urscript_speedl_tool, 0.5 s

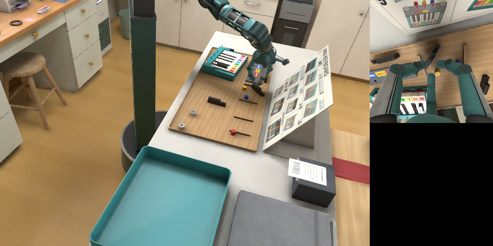R 376 726 1161, 0 100 0, -87 0 -49, 27, tips 0 -22 153, 19 11 153, -19 11 152. Base. Camera 1575, 5 65 76, 100 -7 0

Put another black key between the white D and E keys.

speedl(in_tool([-0.003, 0.000, 0.015, 0.00, 0.00, 0.00]), a=5)
rq_move(197)
set_thumb([0.000, -0.005, 0.000])
set_index([0.005, 0.002, 0.000])
set_middle([-0.006, 0.004, 0.002])
set_base([0.000, 0.000, 0.000])
